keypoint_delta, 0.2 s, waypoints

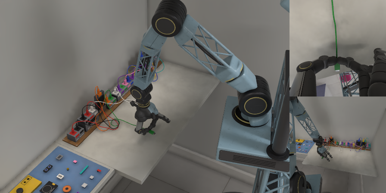R -3 1422 1557, 11 99 6, 73 -12 67, 0, tips 0 -13 158, 30 112 167, 0 7 160, -30 111 168. Base. Camera 2290, -1 61 79, 100 2 0

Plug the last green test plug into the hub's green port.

R500487499501501501501500501t500503499i500501499m500495497r500502498 B500500500
